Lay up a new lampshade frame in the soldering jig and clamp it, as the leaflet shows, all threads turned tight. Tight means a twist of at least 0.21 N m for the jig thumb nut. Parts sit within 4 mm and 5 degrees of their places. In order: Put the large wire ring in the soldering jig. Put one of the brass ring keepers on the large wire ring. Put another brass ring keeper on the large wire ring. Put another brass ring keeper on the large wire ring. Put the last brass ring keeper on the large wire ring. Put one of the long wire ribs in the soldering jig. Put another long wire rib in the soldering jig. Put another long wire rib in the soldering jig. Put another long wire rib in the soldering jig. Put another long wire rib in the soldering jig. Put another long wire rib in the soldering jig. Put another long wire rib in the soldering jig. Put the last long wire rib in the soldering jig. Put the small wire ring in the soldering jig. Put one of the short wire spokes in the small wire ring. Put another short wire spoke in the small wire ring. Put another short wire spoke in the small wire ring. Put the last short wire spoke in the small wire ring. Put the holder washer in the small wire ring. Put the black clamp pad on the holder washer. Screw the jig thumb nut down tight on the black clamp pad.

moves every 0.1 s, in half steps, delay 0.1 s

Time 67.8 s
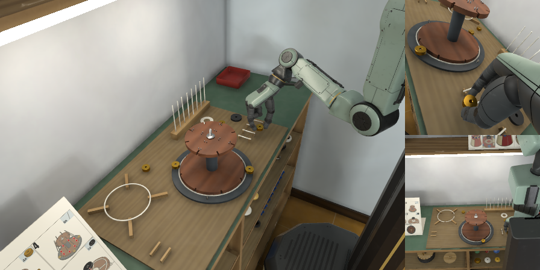C539 R542676474504598480401502487012t520535649i521577650m508554576r486551568e616631424

R405492476500524500500
R404496477500524502500t501506499m500500501r500500501
R404500477501524504500
R408502478501524504500t500504499i500495499m500500502r500499501
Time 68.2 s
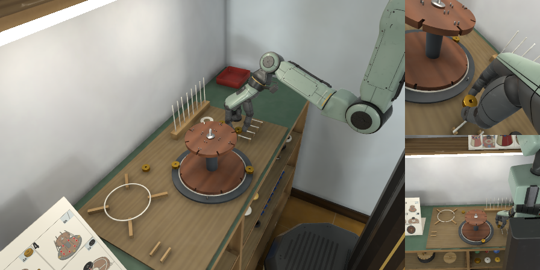C539 R521675469502598480400503504012t520535649i521578650m508554577r486551569e613631428

R423506480501520504500i500496499m500500503r500499502
R443514485499516504500t500503499m500499504r500499503
R469526493t500502499i500497499m500499504r500499503
R489530499r500499503
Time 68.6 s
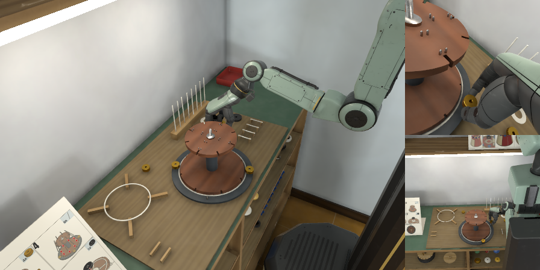C539 R506677465498598479402502518012t520534649i520578650m508553580r486550571e609631430

R500522500t501504499i501495499
Rt501508499i501492498m500501499r500500499
Rt501511498i502489497m500501497r500501497
R500498500502500501500
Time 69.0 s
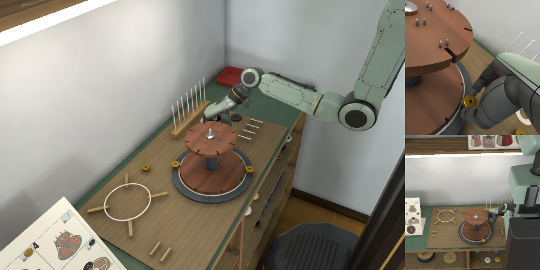C539 R506681465497598479402501518011t520535649i521577650m508553581r486549572e610631429

Rm500500497r500501497
R500500500t501509498i501491498m500501497r500501497
Rt501508498i501492498
R500504502499500504500i501493498
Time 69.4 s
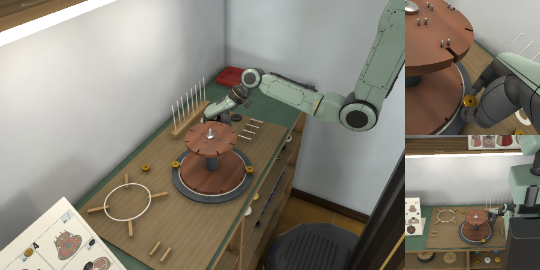C539 R506681465497598480402500518011t520535649i521577650m508554577r486551568e610631429

R500508502500500506500t501507498
R500512500
R500514500
R500516500t501509498i501491498
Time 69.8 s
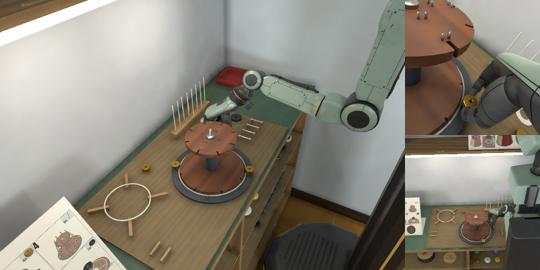C539 R505683465494598480402498518012t520535648i521577650m508554576r486551568e611631429

R500514500t501511498i501490498
Ri501489497
hold
Rt500509498i501491498r500501500
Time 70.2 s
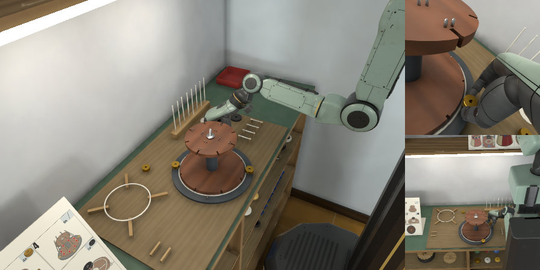C539 R505685465494598480402498518011t520535649i521577650m508554576r486551568e611631429

Rt500507498i501493498
R500500500t500505499i501495499
Rt500502500i500498500r500499500
Rt501500500i500500499r500499500
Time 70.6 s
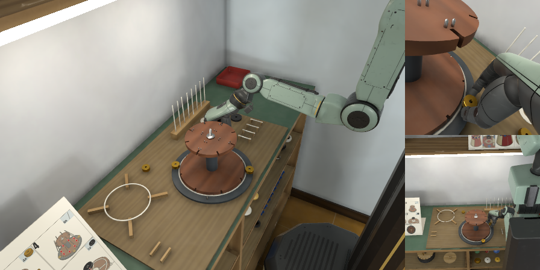C539 R505685465494598480402497518012t520535649i521578650m508554576r486552568e611631429

Rt501499500i500500499
Rt500499500i500500499
Rt500499500i500501500
Rt500497500i500503501
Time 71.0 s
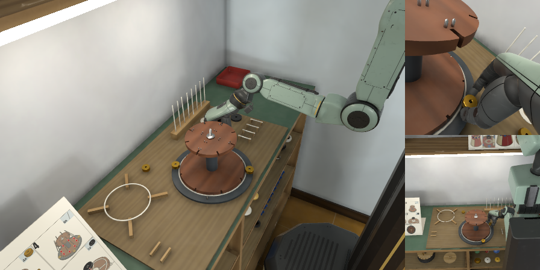C539 R505685465494598480402497518014t520533649i520579649m508554576r486551568e611631429

Rt500493500i499507501m500499503r500499503
Rt500491499i499510500m500500507r500499506
Rt499490500i499510500m500500507r500499506
Rm500500507r500499507
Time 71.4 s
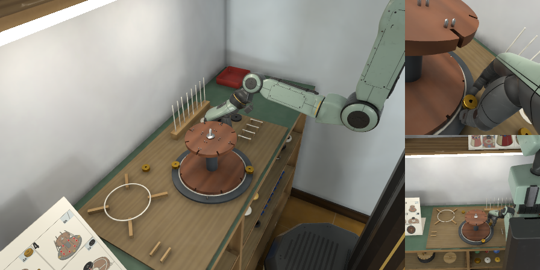C539 R505685465494598480402497518025t520526649i520587650m508554581r486550572e611631429

Rt500496500m500499506r500499506
Rm500499505r500499505
Rm500499504
hold
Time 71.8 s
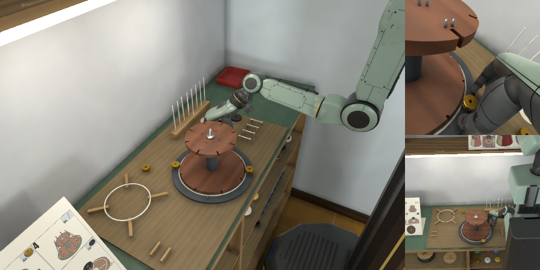C539 R505685465494598480402497518032t520521649i519592650m508553588r486549579e611631429

hold
R500496500
R500480500
R494462500
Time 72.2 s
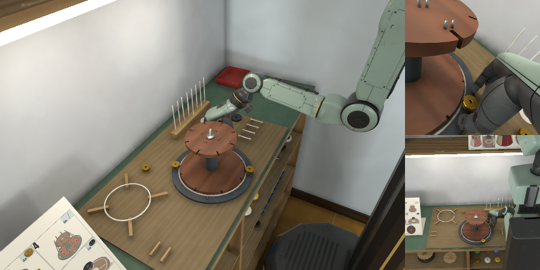C539 R505684465494598480402497518032t520521649i519592650m508552590r486549579e611631429

R469450499503490497500
R442448498507482494500
R416458494509478494500
R400472488511478493500
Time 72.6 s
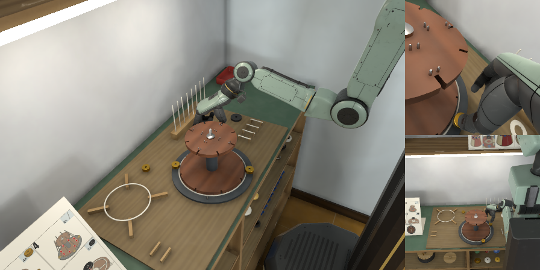C539 R494674465499599484400500507032t520520649i519592650m508552590r486549579e600630435

R398484478513482493500
R402494469513488495500
R403502458514496499500
R405508451516502500500
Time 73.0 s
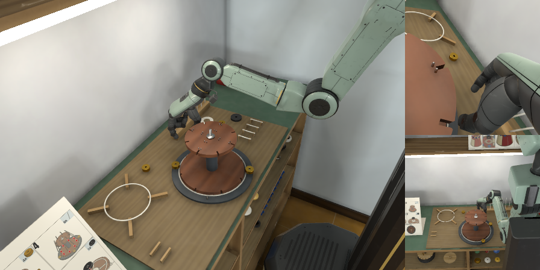C539 R472672459505600494400505498032t520520649i519592650m508552590r486549579e580624439

R412514446519508501500
R415516441519514503500
R418516436522518505500
R422516435522520507500
